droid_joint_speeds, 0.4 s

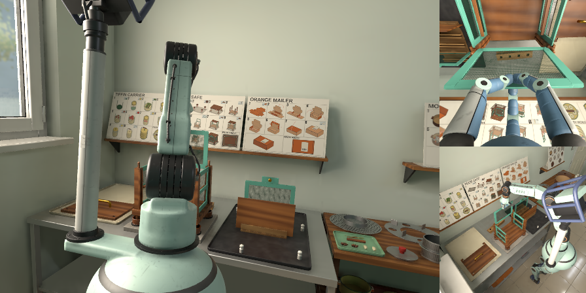R joints -22 19 73 -6 73 -36, 530 195 425, 17 1 -98, 50 86 9, 0, tips 0 -6 145, 5 3 145, -11 7 146. Torso joints 307. Base. Camera -627 -283 533, 96 25 -14, 26 -97 5

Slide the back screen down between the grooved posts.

[0.01, 0.06, 0.41, -0.02, -0.47, 0.04, 0.87, 0.000, 0.000, 0.000, 0.000, 0.000, 0.000, 0.000, 0.000, 0.000, 0.000, 0.000, 0.000, 0.000]
